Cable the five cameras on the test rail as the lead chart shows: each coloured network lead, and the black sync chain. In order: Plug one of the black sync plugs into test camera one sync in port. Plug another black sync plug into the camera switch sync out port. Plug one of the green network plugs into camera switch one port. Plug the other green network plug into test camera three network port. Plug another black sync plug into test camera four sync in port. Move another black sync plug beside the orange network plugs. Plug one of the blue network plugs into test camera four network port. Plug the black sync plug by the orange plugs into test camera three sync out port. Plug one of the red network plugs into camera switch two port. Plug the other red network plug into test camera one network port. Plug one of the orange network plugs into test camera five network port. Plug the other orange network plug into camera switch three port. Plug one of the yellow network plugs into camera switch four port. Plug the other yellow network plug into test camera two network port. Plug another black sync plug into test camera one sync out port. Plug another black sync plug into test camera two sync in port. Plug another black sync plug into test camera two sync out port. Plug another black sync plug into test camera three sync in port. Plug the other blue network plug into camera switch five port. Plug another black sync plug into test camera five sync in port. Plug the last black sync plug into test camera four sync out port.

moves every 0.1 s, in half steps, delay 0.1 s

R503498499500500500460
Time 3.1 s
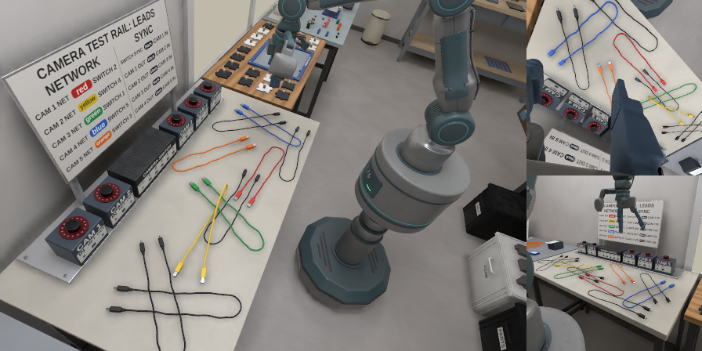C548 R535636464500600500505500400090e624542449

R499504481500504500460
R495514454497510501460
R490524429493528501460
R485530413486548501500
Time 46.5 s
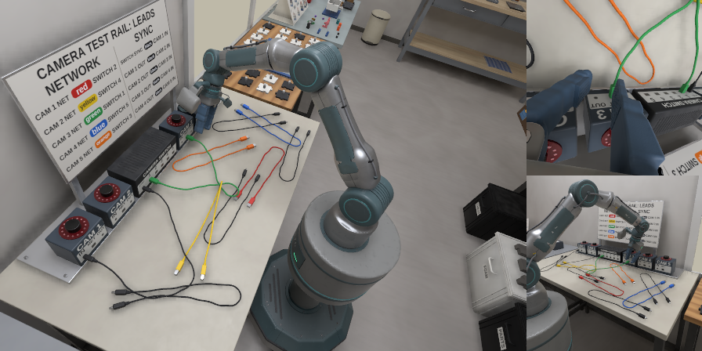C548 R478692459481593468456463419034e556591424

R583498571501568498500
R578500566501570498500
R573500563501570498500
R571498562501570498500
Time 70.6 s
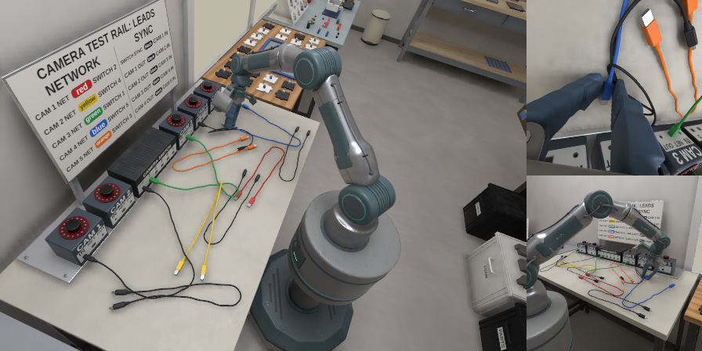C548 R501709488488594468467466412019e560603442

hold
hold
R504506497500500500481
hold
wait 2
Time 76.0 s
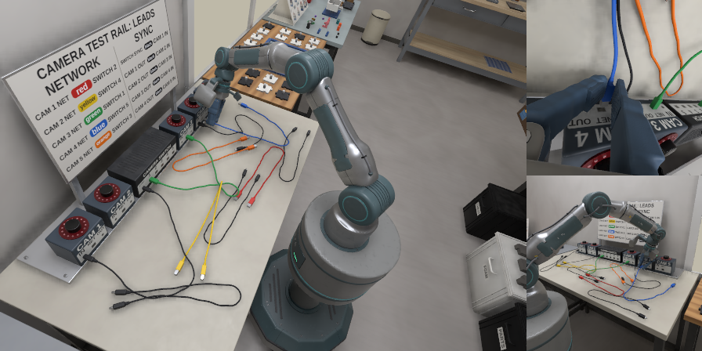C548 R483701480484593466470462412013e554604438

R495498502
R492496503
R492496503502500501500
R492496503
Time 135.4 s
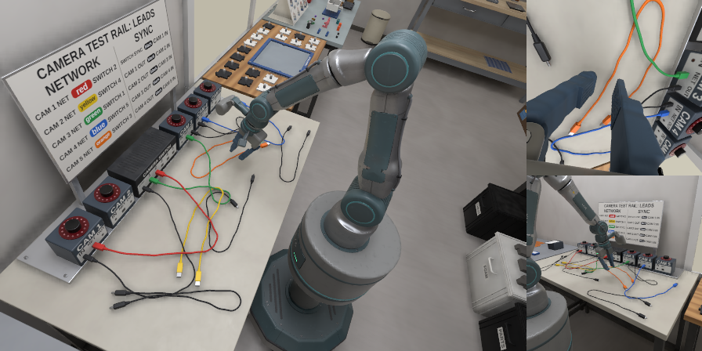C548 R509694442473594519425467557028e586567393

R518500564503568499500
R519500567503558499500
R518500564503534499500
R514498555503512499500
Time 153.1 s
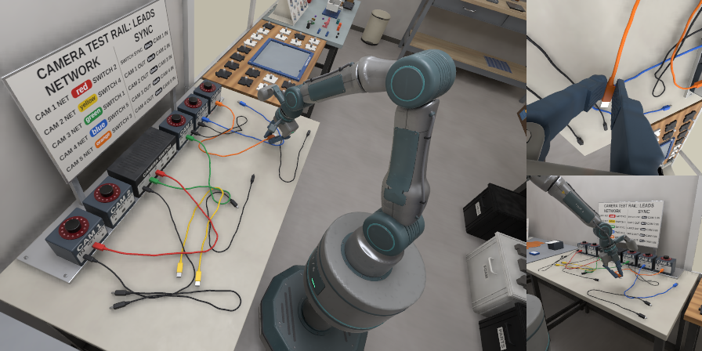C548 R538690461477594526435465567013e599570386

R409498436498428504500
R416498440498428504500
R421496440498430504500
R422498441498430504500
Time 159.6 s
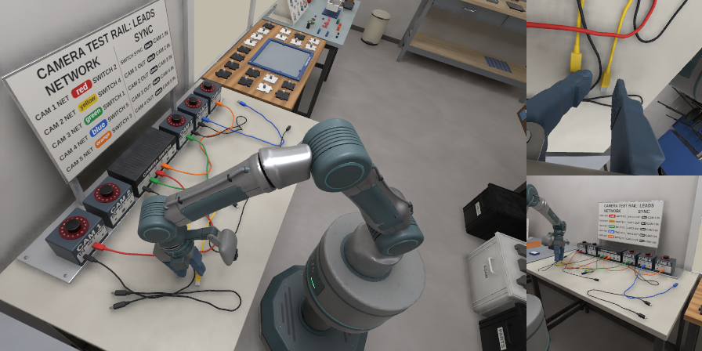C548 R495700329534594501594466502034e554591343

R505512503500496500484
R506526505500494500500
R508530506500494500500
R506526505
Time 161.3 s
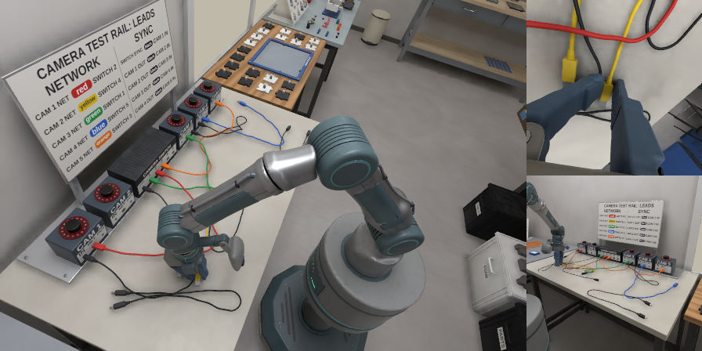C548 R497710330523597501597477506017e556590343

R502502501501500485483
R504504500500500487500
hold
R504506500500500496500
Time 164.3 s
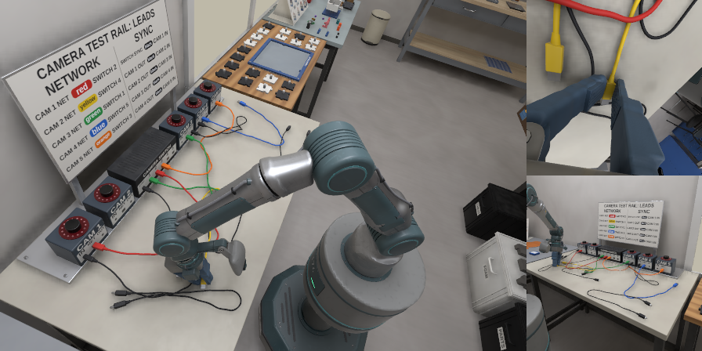C548 R501710327532595502595468506013e555591341

hold
hold
R500482500
R499458502
R499432506500508500500
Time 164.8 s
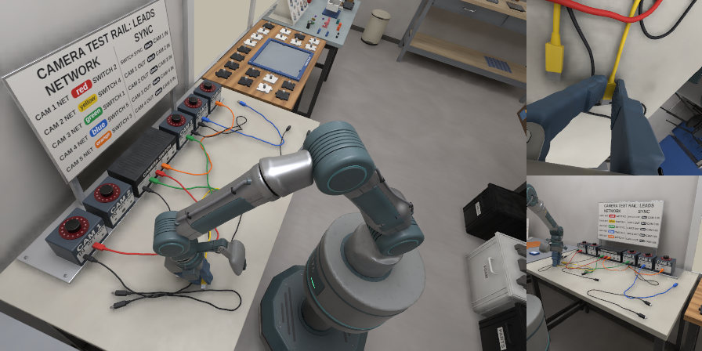C548 R500709327532595502595468506013e555591341

R495418518498518499500
R484422552498534499500
R470438586498550499500
R464464607499560497500
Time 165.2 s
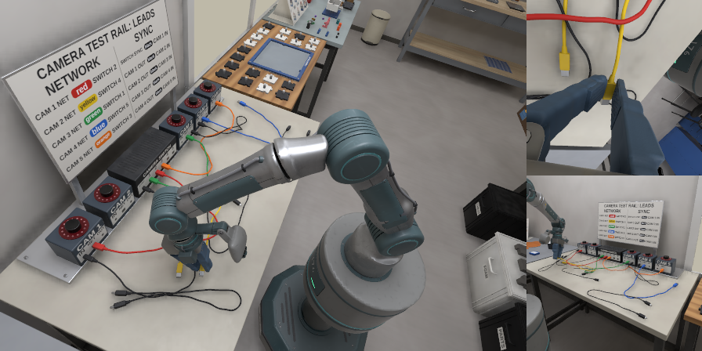C548 R498693332532595497594468492013e560586346

R461488613499566497500
R463498609499570497500
R463498605498570499500
R465498601500570500500
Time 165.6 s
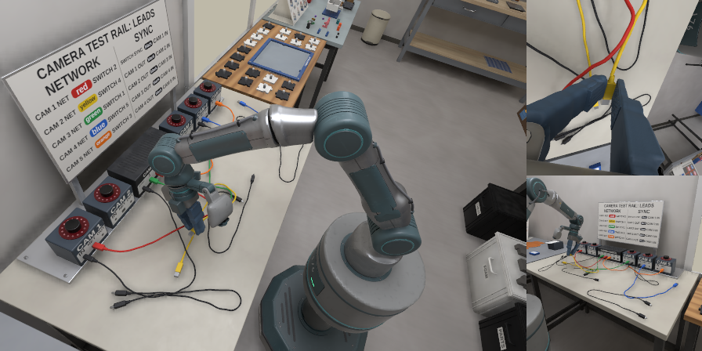C548 R490689356529594481579465449013e558588361

R464498599500570500500
R464498599499570502500
R462498602499570502500
R460498606499570502500
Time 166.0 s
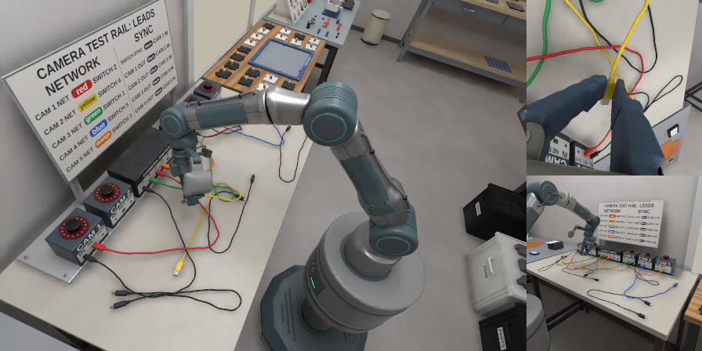C548 R482689378515593467541464416013e556591375

R458500609499570502500
R456500614499566502500
R454506614499560502500
R453524597501546503500
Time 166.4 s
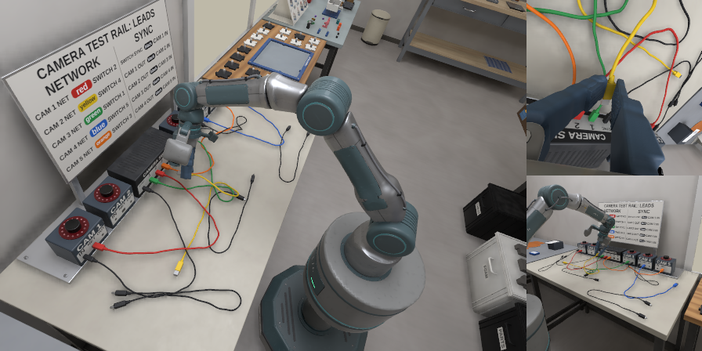C548 R472689402496593463493463407013e556597388

R455542576501532503500
R465550545502518501500
R475544521
R487524502
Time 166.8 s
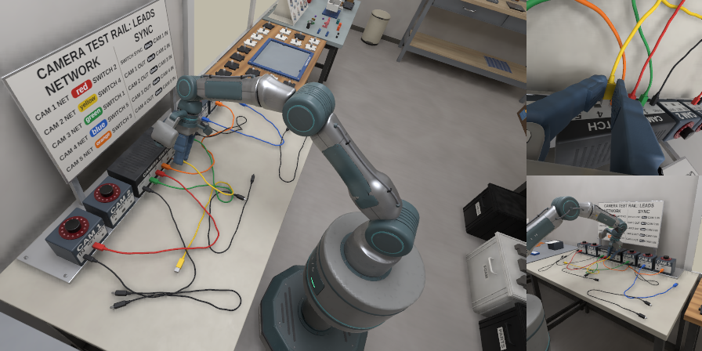C548 R463697420487592464469462413013e550608398

R497506496
R502498496
hold
hold
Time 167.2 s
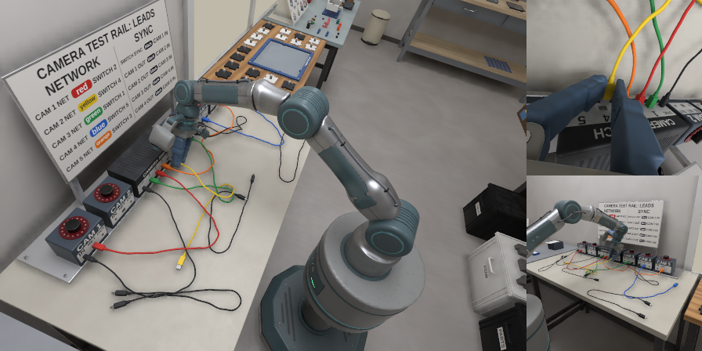C548 R461701421486593465469463413013e549611398

hold
R502496496
hold
R502496496
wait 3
R501496498
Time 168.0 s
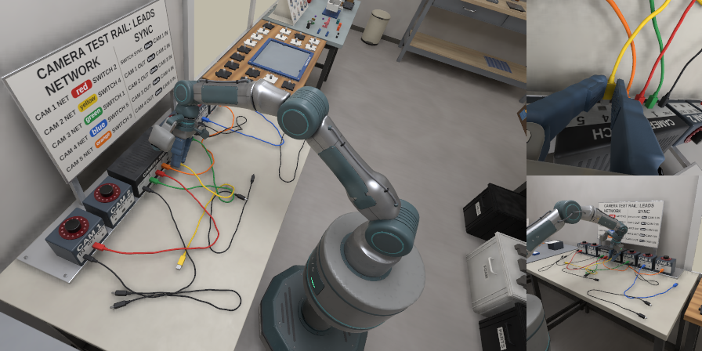C548 R461701421486593465469462413013e549611398

R497494501502500501500
R495494502
R493496501
R493498501
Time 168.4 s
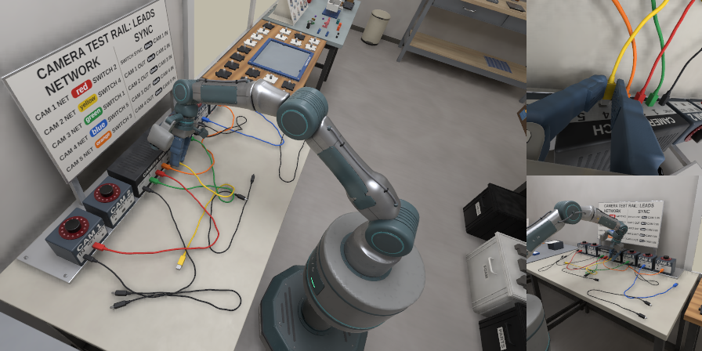C548 R460700421486593466469463412013e548611398

R492498503
R492496503
R490496502
R490496502
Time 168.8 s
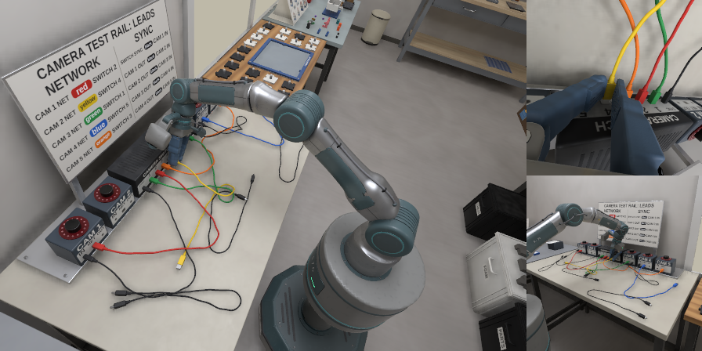C548 R458701422487593466469463412013e547614399

R490496502
R487496502501500503500
R485496503
hold
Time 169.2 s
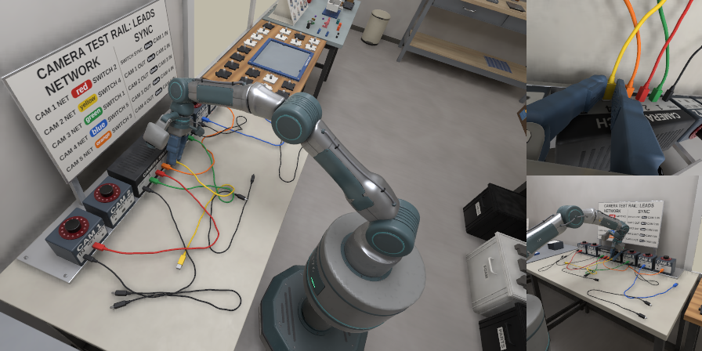C548 R457701422487593466469463412013e546617399

R491496500
hold
hold
R496496500
R501496498501500503510
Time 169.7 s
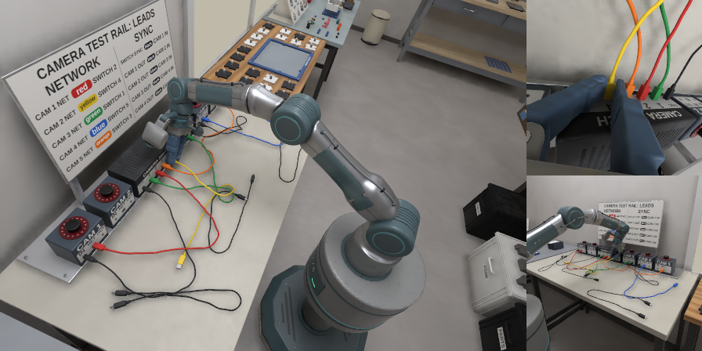C548 R456701423487593465469463413013e545618400

R501496498501500503504
hold
R502498501
R502496501
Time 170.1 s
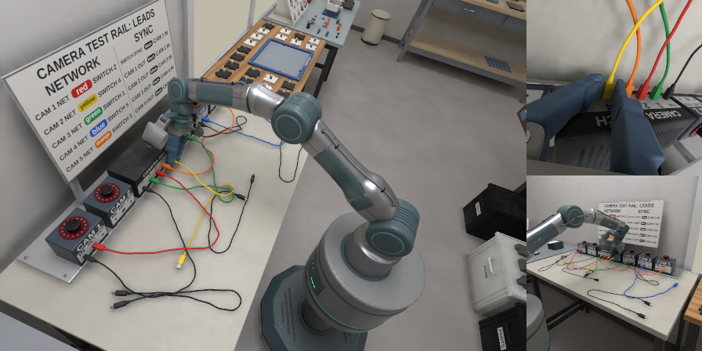C548 R456700422486593466469463413017e546616399

R500482500
R503466495500498500517
R515452472502490501500
R529450441502478501500
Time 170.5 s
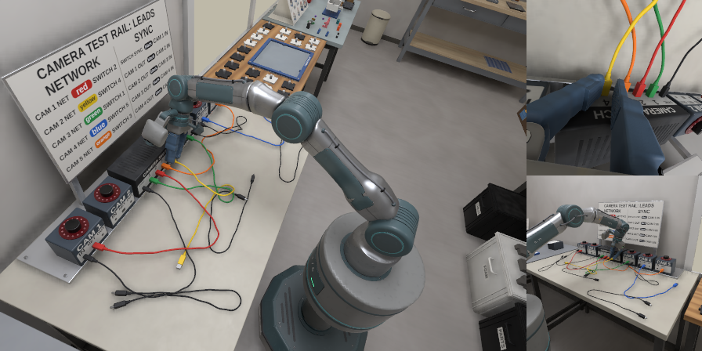C548 R456697422486593465470463412017e546616399

R538466402502458501500
R540486381500442500500
R537498377501432498500
R536500384501428498500
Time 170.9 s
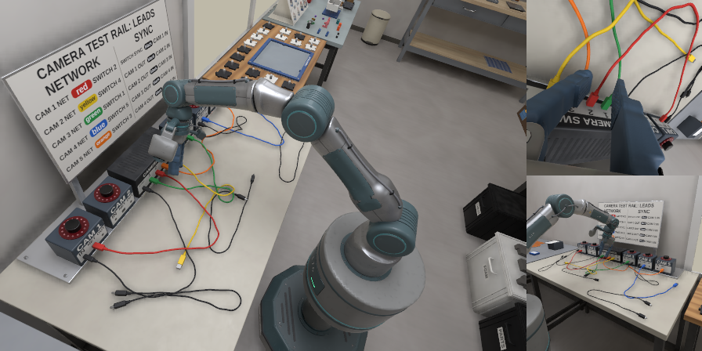C548 R464691400498593463502463407034e549604389

R535500390501426498500
R534500393501424498500
R534500393501424498500
R534500393503426499500
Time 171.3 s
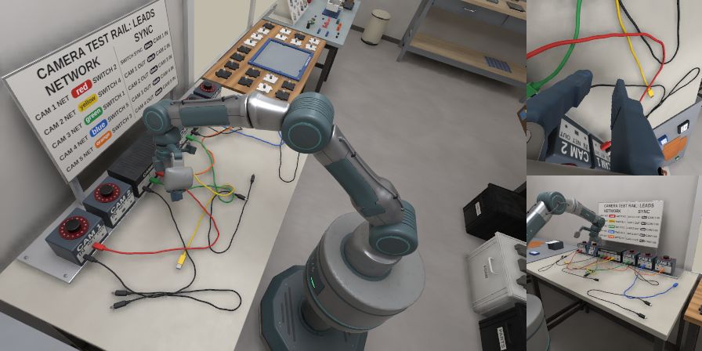C548 R471692377518594470551465422034e547601376

R535500390503428499500
R535500385500430500500
R534508389500438500500
R530516400500450500500
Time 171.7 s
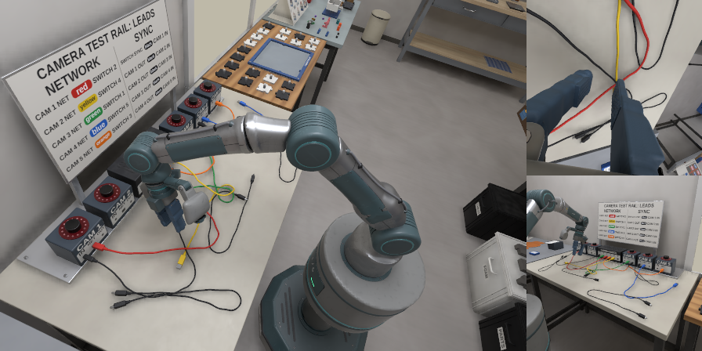C548 R478693352530594485585466459034e547598361

R523530431500468500500
R518536462500486500500
R509524487500496500500
hold
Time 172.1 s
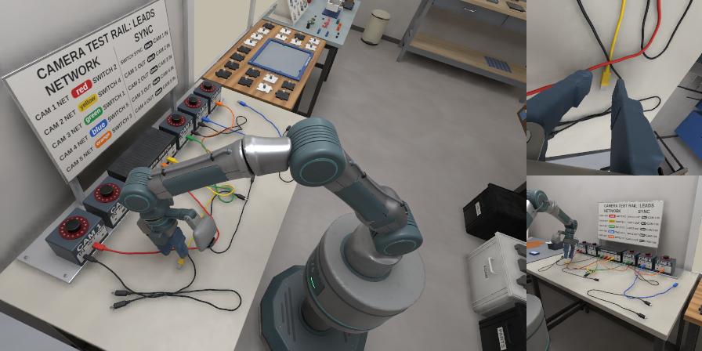C548 R482700339533594492591466478034e547598350

R502498501
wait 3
R501498503
hold
hold
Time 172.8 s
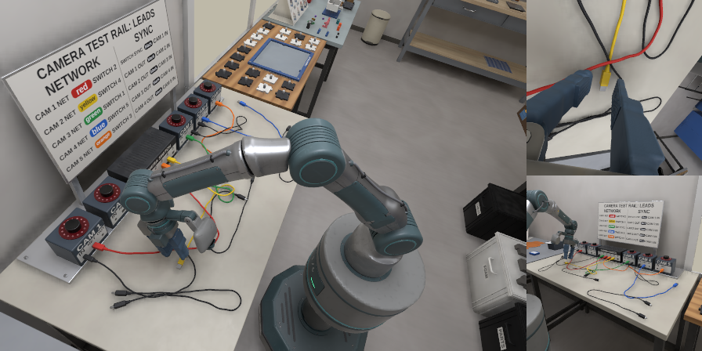C548 R482700339533594492591466478034e547598350

hold
R505512503500498500485
R507526504
R506530501
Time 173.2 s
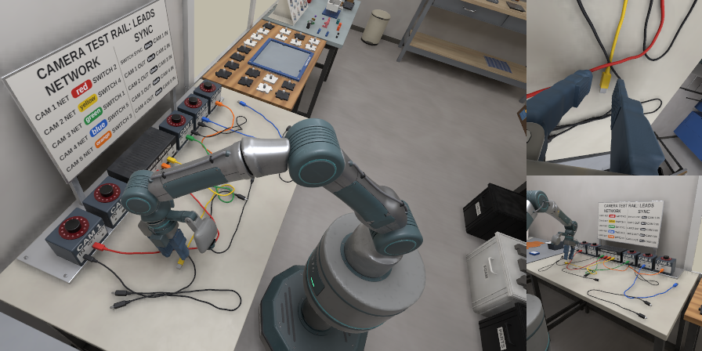C548 R483702340533594492591466478033e547599350

R506524501500498500500
R507518499
R507514499
R507512499
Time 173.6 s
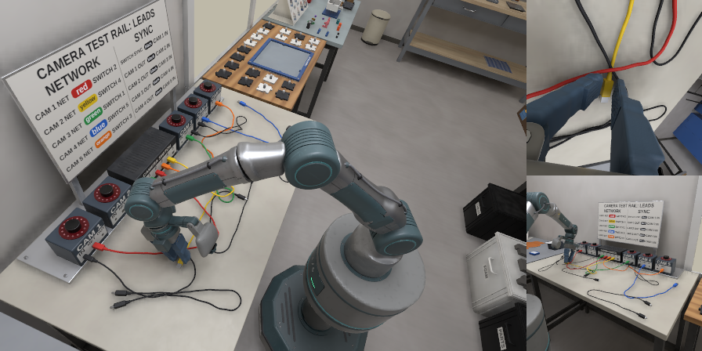C548 R483707340533594492592466479019e545600350

R504510500
R504508500
R504510500
R504510500
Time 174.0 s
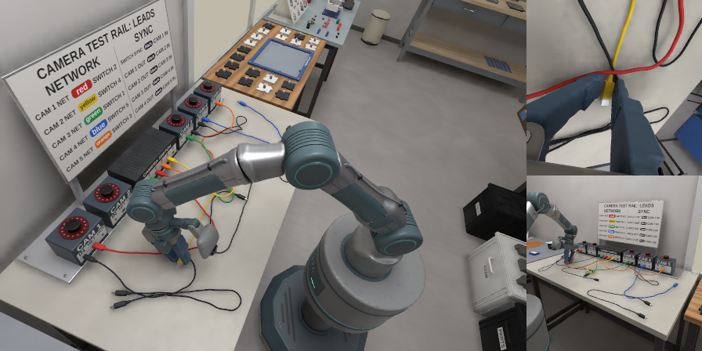C548 R483709340532594493592467479018e545601350

hold
hold
R504508500502500513497
R502506501505500525500
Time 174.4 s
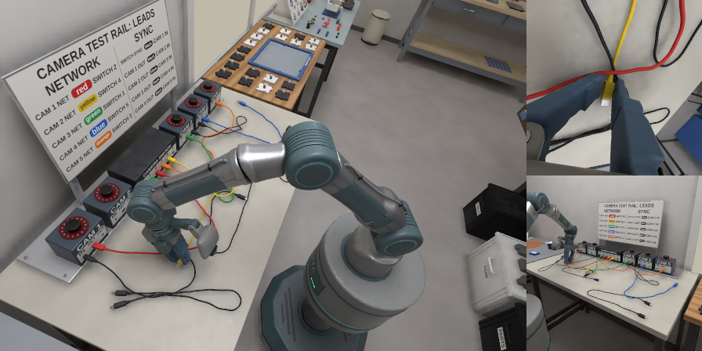C548 R483709340531595493593468479017e545601350

R504504500503500520500
R504504500500500504500
R504504500497500489500
R504504500494502481493
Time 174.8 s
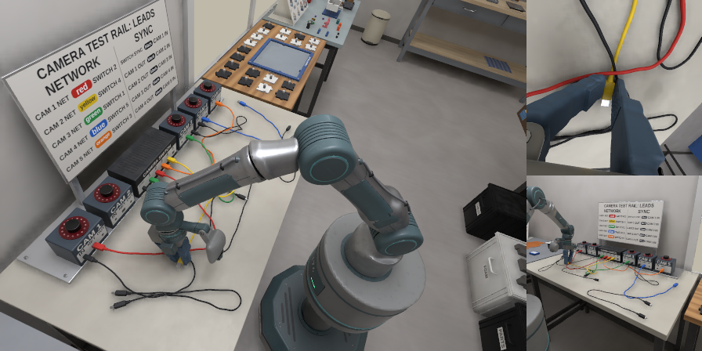C548 R483709340521598495595478479015e550595349

R504504500495500484493
R504506500497500489493
R505506498498500495493
R505506498498500499493
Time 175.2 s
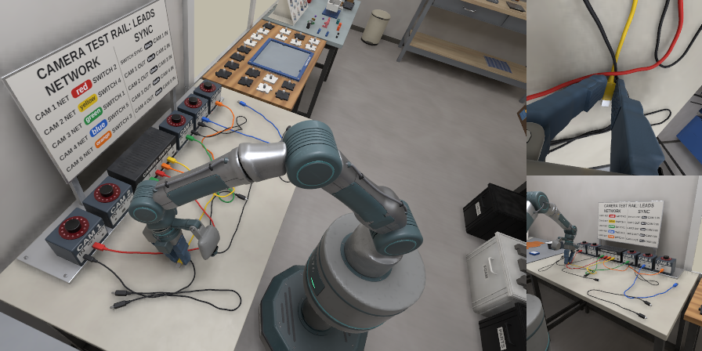C548 R483709340531595493593468479013e546600350

hold
hold
R504486500
R502464501501504498500
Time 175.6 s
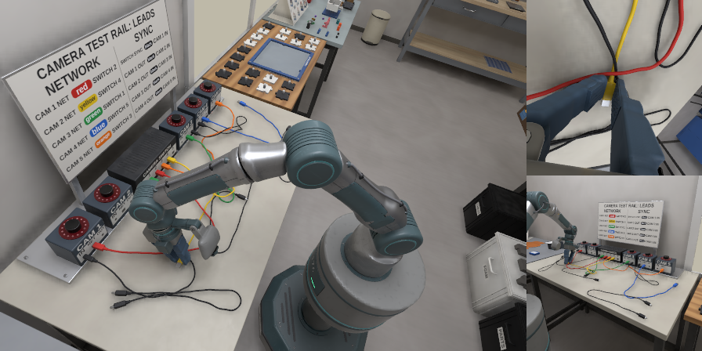C548 R483709340530595493593469479013e546600350

R496436503501516498500
R490422506501528498500
R476426516499548497500
R460440524499564497500
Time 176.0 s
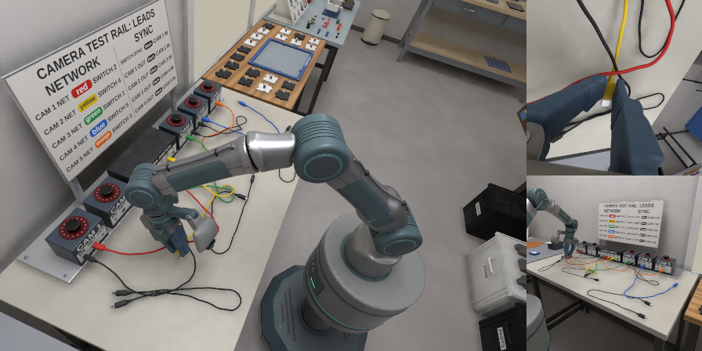C548 R481696341530595489588468464013e549596351

R450462530499570497500
R447480531499572497500
R447490533499572497500
R447494533499570497500
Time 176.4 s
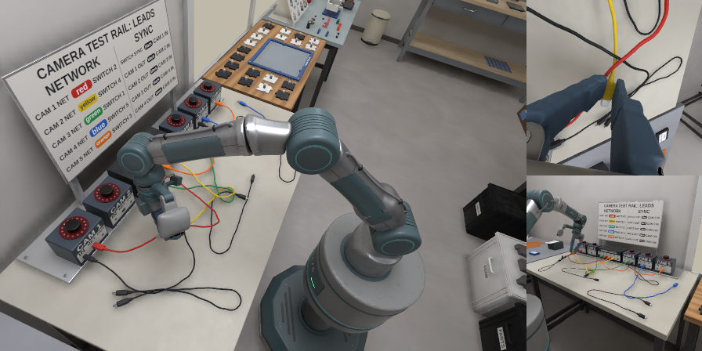C548 R470689347523594474556466425013e547598358

R447498533499570497500
R446500535498572499500
R440502536498572499500
R438508537498570499500
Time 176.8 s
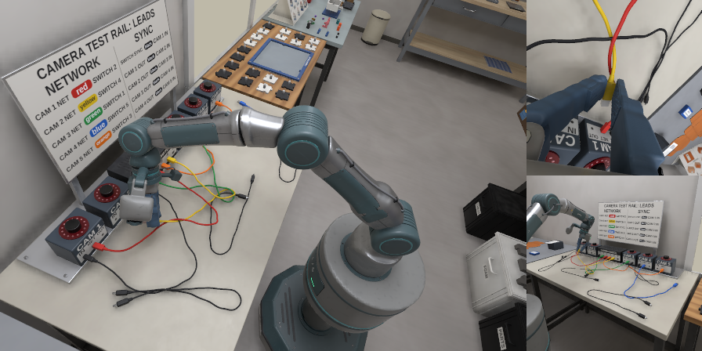C548 R458689355508593464508464407013e544603365

R436526536498562499500
R438538535499552502500
R453546525499530502500
R468542513
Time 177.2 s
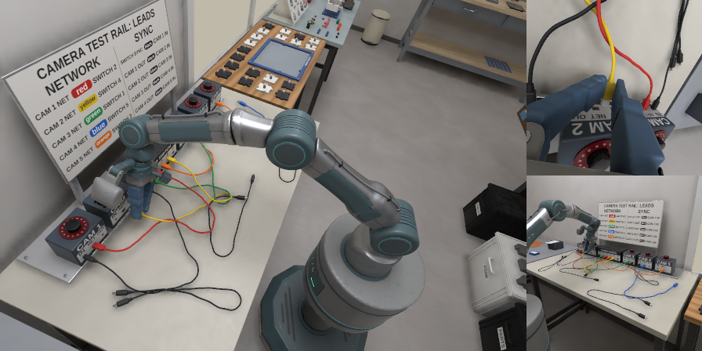C548 R444696363494593463468463413013e540610370

R486526504
R498508499
hold
hold
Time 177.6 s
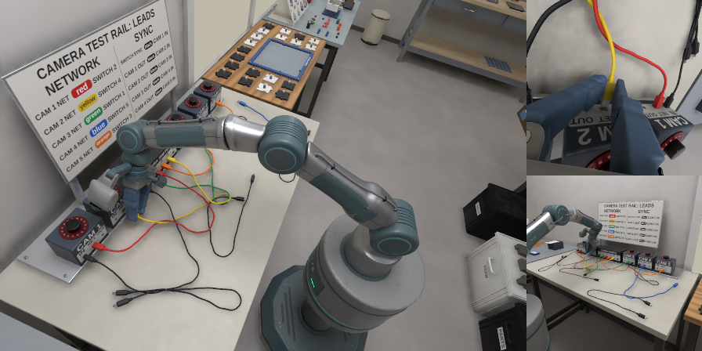C548 R441701364493592463467462413013e536616372

hold
hold
hold
R504496497
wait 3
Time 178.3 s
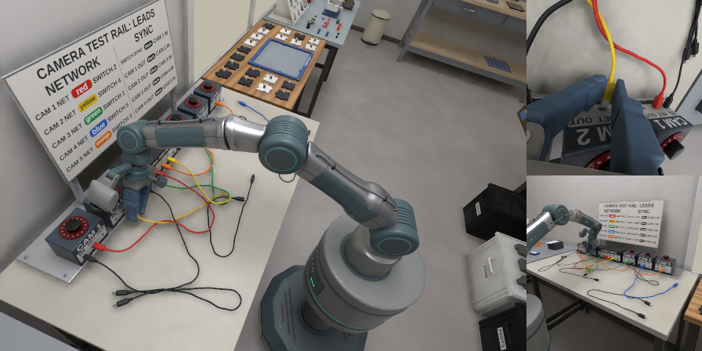C548 R441701364493592463467462413013e537615371

R500498500504500497500
R497498501508500493500
R495498502509502491500
R495498502
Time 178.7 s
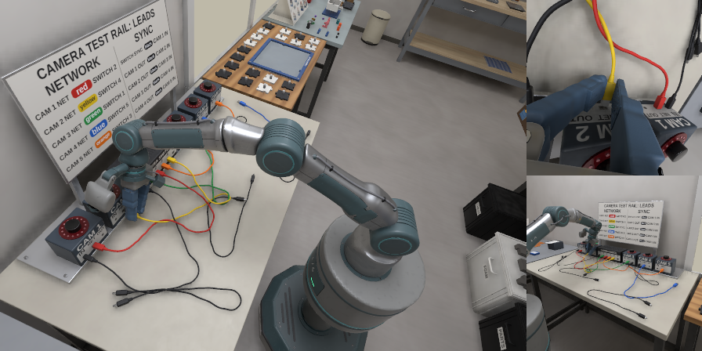C548 R441701365496594466466467412013e535617371

R495498502
R495498502
R493498501
R492496503
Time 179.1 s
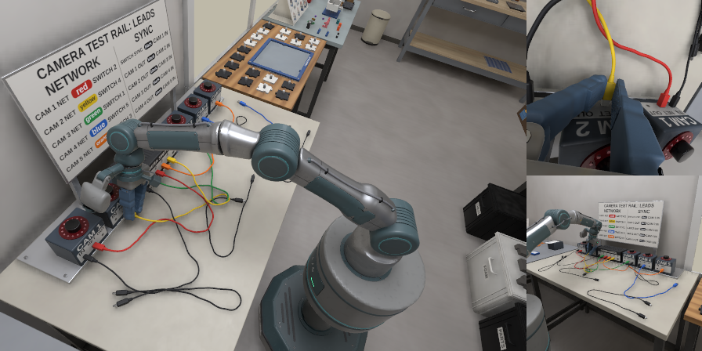C548 R439701365497594467465468412013e533621371

R489496503501500503500
R486498504
R487498502
R486498504
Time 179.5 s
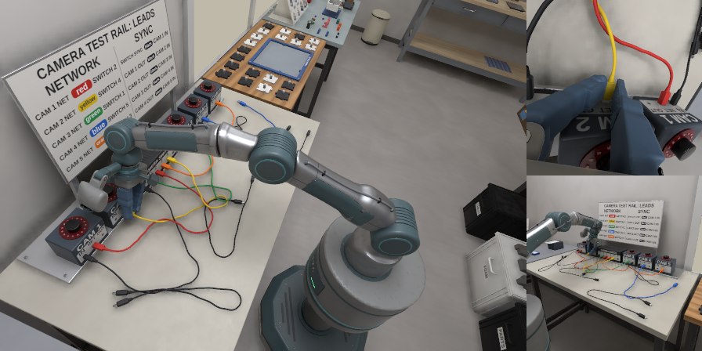C548 R438701366497595468465469412013e532625371

R503498499500500500500
hold
hold
hold
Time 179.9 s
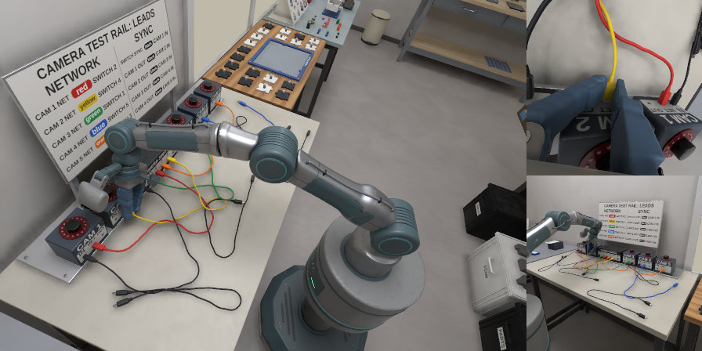C548 R438701366497595468465469411013e532624371

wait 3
R501498498500500500510
R501498498500500500504
hold
hold
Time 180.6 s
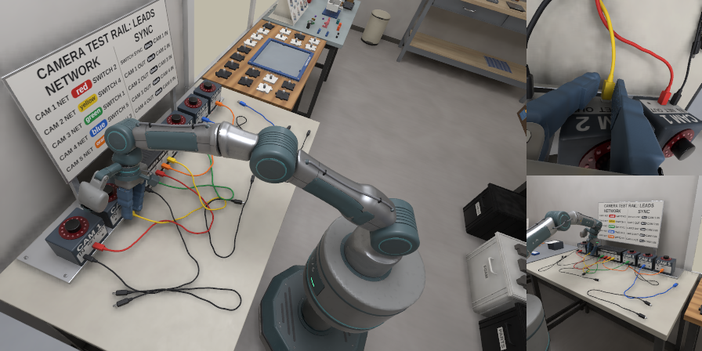C548 R438701366497595468466469411023e532623371

hold
hold
R503498499
R508498497
R512498495
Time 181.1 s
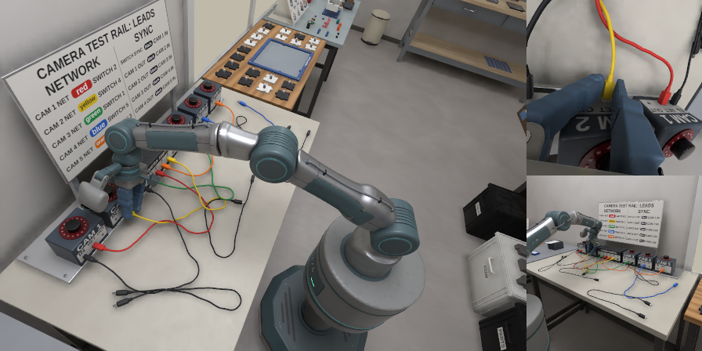C548 R438701365497595468466469411017e532623371

hold
hold
hold
R504496500500500500483
hold
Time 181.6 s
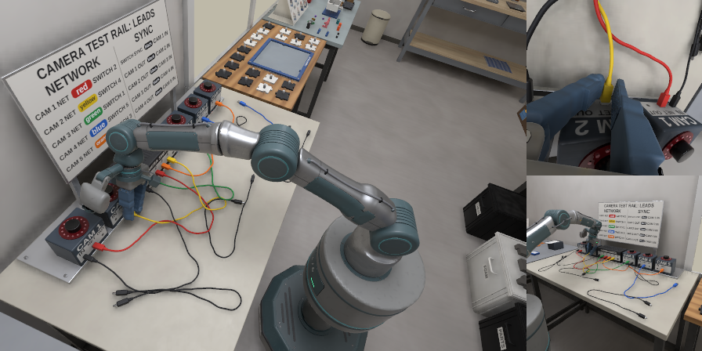C548 R439701365497595468465469411017e533622370

hold
R504498497
hold
hold
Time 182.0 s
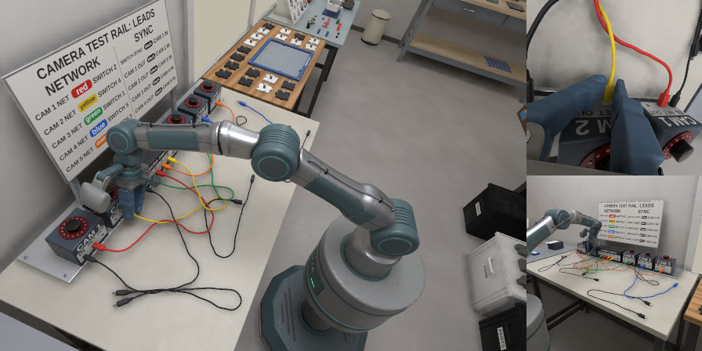C548 R439701365497595468466469411013e533621370

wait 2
R501498498499500502500
R496498500495500504500
R490496502493500505500
R487496502492500503500
